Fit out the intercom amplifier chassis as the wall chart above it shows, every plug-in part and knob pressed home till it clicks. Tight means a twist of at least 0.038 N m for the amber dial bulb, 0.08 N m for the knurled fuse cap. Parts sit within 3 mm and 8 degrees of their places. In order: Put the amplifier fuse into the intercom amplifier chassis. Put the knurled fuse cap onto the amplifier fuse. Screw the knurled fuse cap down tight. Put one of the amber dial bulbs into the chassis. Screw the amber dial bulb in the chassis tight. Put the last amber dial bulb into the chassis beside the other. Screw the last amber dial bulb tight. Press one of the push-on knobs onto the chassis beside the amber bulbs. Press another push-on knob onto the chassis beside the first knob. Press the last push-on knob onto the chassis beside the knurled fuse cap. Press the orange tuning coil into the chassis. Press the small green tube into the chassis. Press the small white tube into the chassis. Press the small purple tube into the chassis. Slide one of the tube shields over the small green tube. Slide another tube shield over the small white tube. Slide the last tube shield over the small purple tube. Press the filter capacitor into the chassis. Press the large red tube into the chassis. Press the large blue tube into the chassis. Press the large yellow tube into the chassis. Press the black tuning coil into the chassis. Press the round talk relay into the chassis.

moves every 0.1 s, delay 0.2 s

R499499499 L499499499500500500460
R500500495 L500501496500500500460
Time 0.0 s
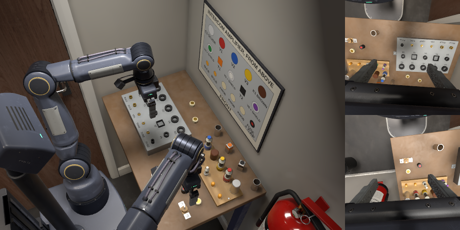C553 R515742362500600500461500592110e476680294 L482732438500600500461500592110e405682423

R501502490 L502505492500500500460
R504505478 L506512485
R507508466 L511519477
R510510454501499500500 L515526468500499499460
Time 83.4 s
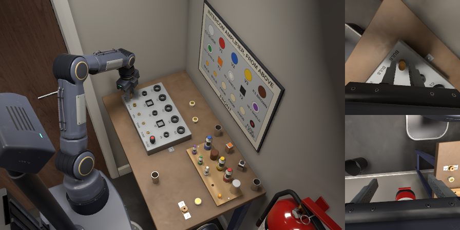C553 R527756307500600500458500591110e459684270 L455793501500600500551500586027e421692444

L501484498500499500500
L503478495500497500500
L509478487500494500503
L518483475500493500500
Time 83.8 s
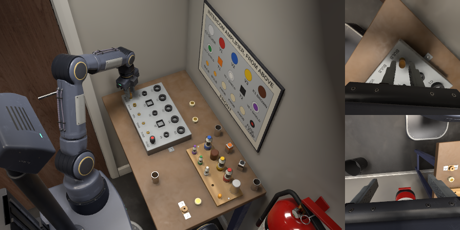C553 R527756307500600500458500591110e459684270 L456788501500600500550500587027e420691442

L526489465500492500500
L531493459500491500500
L533496456500491500500
L533498456499491500500
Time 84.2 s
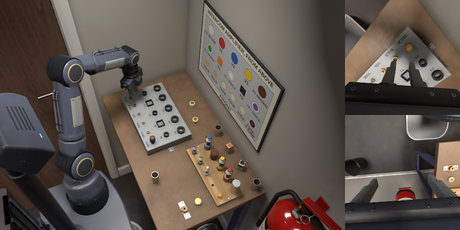C553 R527756307500600500458500591110e459684270 L464782490500600500540500592029e419687436

L534499455499491499500
L534500456500491499500
L534500456500491500500
L534501457500491500500
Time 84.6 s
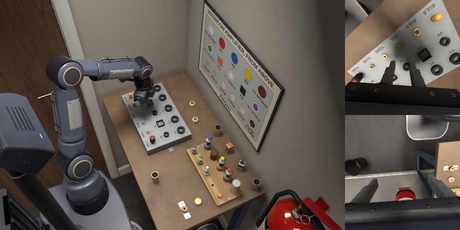C553 R527756307500600500458500591110e459684270 L479781471500600500528500596030e421686433

L534501456499491500500
L533501456499491500500
L533500456500491499500
L534500456500491499500
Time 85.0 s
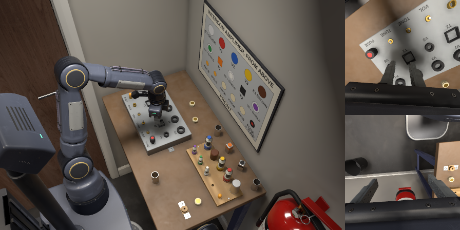C553 R527756306500600500458500591110e459684270 L493782453500600500515500599030e428687433

L533500456500491500500
L534501455499491500500
L534501456499491499500
L533500457500491499500
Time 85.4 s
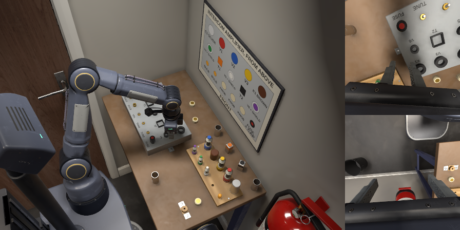C553 R527756306500600500458500591110e459684270 L507782435500600501502499600030e440688430

L533500456500491500500
L534501456500491500500
L534501456500491499500
L533501457500492499500
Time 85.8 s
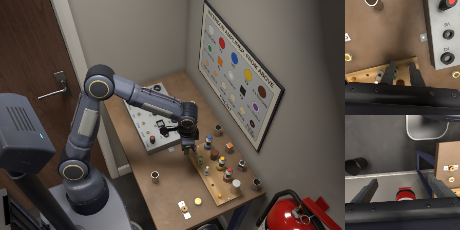C553 R527756306500600500458500591110e459684270 L522783416500600500489500599030e454691423

L532502458499492499500
L533504457499491500500
L533507458500491500500
L532510459500491499500
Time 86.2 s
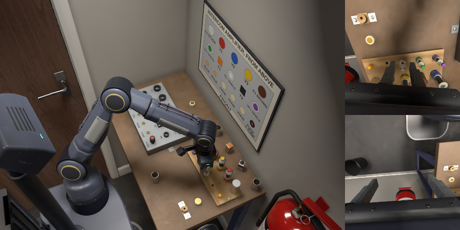C553 R527756306500600500458500591110e459684270 L536784398500600500476500597030e467696413

L526514467500491499500
L519518474500491499500
L511518485500493499500
L504514494499496499500
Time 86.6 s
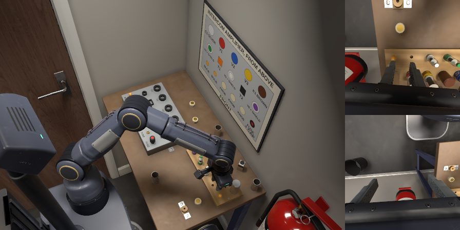C553 R527756306500600500458500591110e459684270 L549789382499600501464499593030e479705402

L500508499
L499503501
L499500501500500500500
hold
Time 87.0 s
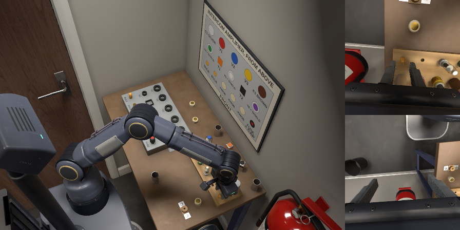C553 R527756306500600500458500591110e459684270 L551794379500600500459500591030e481707401

hold
L498504501
L498508501
L498514502
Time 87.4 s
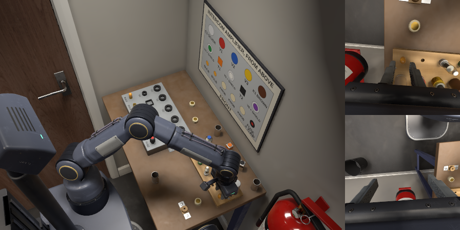C553 R527756306500600500458500591110e459684270 L551794380500600500459500591030e481707401

L499517501
L499515501
L499509501500500500492
L499504501
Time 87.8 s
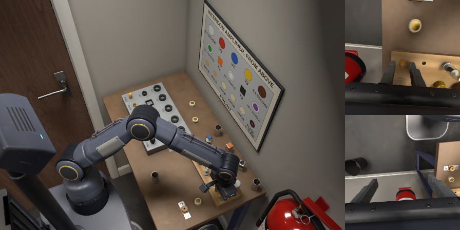C553 R527756306500600500458500591110e459684270 L551801380500600500459500591030e483710401

hold
hold
hold
L499499500500500499492
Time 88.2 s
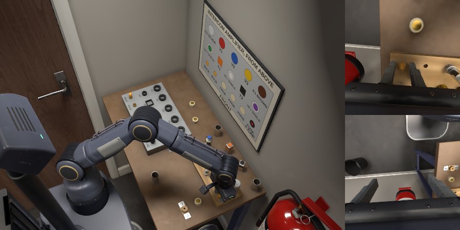C553 R527756306500600500458500591110e459684270 L551803380500600500459500591024e483710401

hold
L498499500500500500494
hold
L499499500500500500494
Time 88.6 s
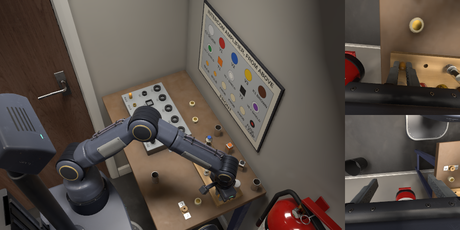C553 R527756306500600500458500591110e459684270 L551803380500600500459500591015e483710401

L499498501
L499493501
L498486501500498500500
L497476502500489500500
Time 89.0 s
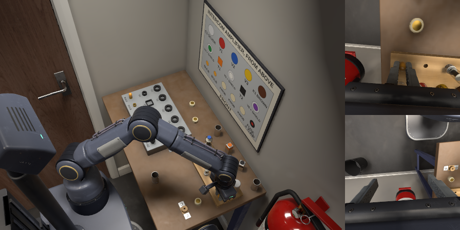C553 R527756306500600500458500591110e459684270 L551802380500600500459500591014e483710401

L494469506500479500500
L489466512500473500500
L483469519500471500500
L478474526500471500500
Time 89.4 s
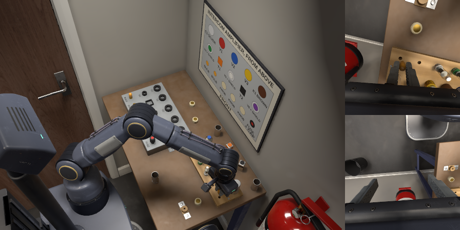C553 R527756306500600500458500591110e459684270 L549790382500600501437500577014e477703401

L472478533500471500500
L467484538500471500500
L464488543500471500500
L463493544500471501500
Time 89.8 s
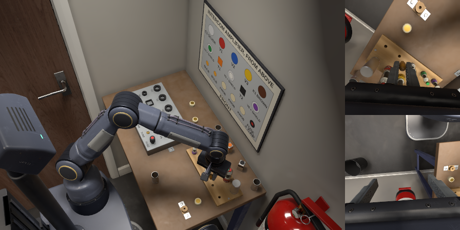C553 R527756306500600501458500591110e459684270 L538781395500600500410500544014e465694406

L462496545500471501500
L462497544500472500500
L462497544500471500500
L461497545500470500500
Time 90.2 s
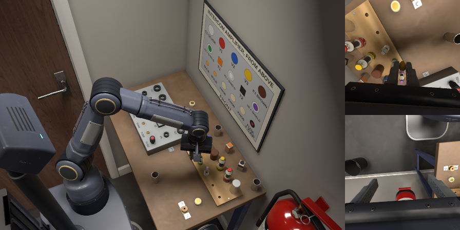C553 R527756306500600500458500591110e459684270 L523779414500600500400500504014e452687412

L463498543500471500500
L462498544500471501500
L462498544500472501500
L462497545500471500500
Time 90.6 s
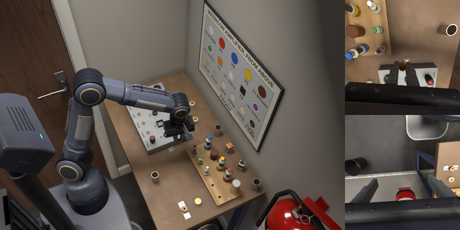C553 R527756306500600500458500591110e459684270 L507778432500600500407500462014e439683417

L463497544501471500500
L463498543501472500500
L462498543500472501500
L462498544500471500500
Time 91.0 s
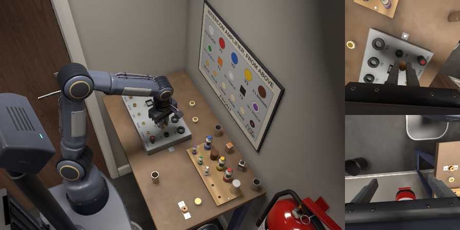C553 R527756306500600500458500591110e459684270 L492778451500600500431500427014e429682421

L463498545500471500500
L463499544501472500500
L463501543501471501500
L464505541500471500500
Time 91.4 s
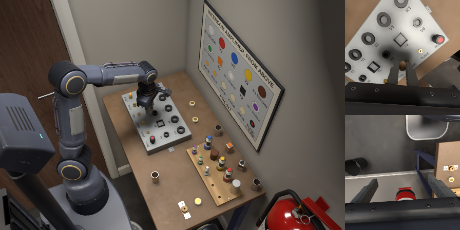C553 R527756306500600500458500591110e459684270 L476777470500600500467500406014e425682424

L466509539500471500500
L473514532501471500500
L481516522501473500500
L489516512500480500500
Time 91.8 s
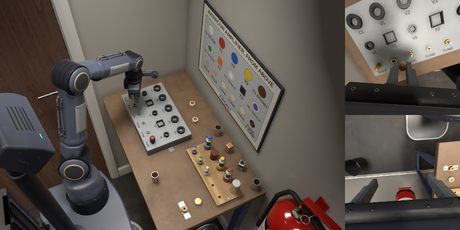C553 R527756307500600500458500591110e459684270 L463781486500600500509500400014e428684427

L495511504500490500500
L498506500
L499502499501499500500
hold
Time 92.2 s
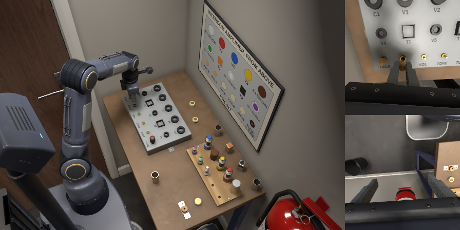C553 R527756307500600500458500591110e459684270 L460786489500600500528500404014e432686429

hold
hold
L500501499
L501502498
L500504498
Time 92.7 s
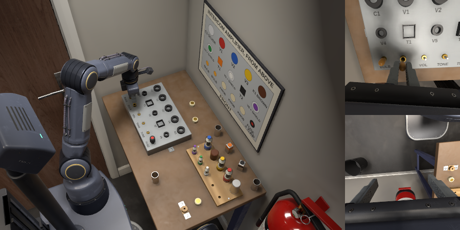C553 R527756307500600500458500591110e459684270 L461787489500600500528500404014e432686429

L500504499
L499504500
L499503500
L499503499
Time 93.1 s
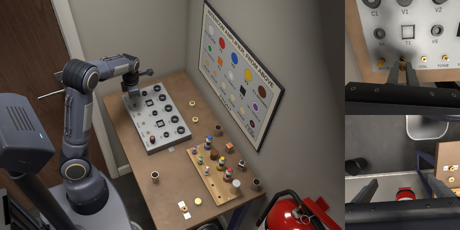C553 R527756307500600500458500591110e459684270 L461789489500600500528500404014e433686430

L499503499
L499504499
L499504499
L499504499
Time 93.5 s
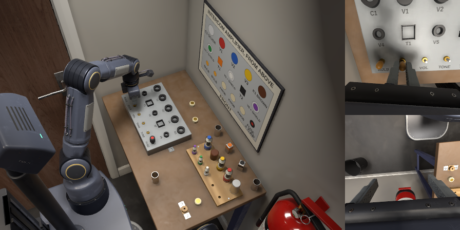C553 R527756307500600500458500591110e459684270 L461790489500600500528500404014e434687430

L499503500
L499502499
L499499499
hold
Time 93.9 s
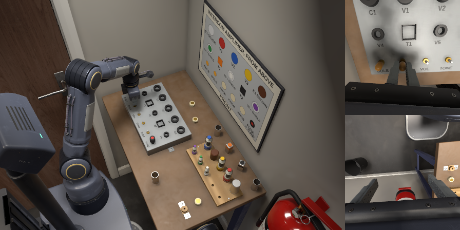C553 R527756307500600500458500591110e459684270 L461791489500600500528500404014e435687431

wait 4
L499499499500523500500
L499499499500546500500
L499499499500556500500
L499499499500557500500
